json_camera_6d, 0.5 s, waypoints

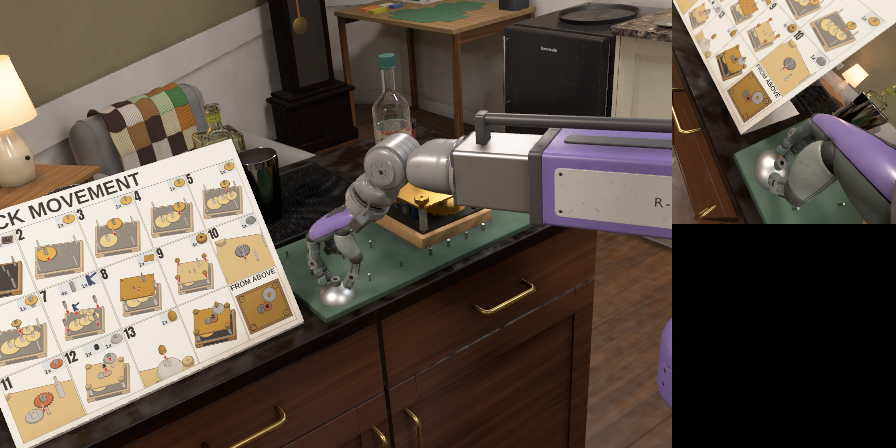R 0 85 1069, 12 89 44, -86 -13 49, 25, tips 15 27 122, 24 68 123, 6 67 123, -9 31 78, -18 32 70. Base. Camera 599, -12 -89 -45
{"arm": {"position": [0.000, 0.085, 1.069], "rotation": [-0.497, 0.438, -0.749, -0.860, -0.134, 0.493], "gripper": 0.025, "thumb": [0.015, 0.027, 0.122], "index": [0.024, 0.068, 0.123], "middle": [0.006, 0.067, 0.123], "ring": [-0.009, 0.031, 0.078], "little": [-0.018, 0.032, 0.070]}, "base": [0.000, 0.000, 0.000]}

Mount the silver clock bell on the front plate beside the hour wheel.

{"arm": {"position": [0.000, 0.086, 1.069], "rotation": [-0.497, 0.438, -0.749, -0.860, -0.134, 0.493], "gripper": 0.008, "thumb": [0.015, 0.036, 0.122], "index": [0.024, 0.060, 0.122], "middle": [0.006, 0.060, 0.123], "ring": [-0.009, 0.031, 0.077], "little": [-0.018, 0.033, 0.071]}, "base": [0.000, 0.000, 0.000]}
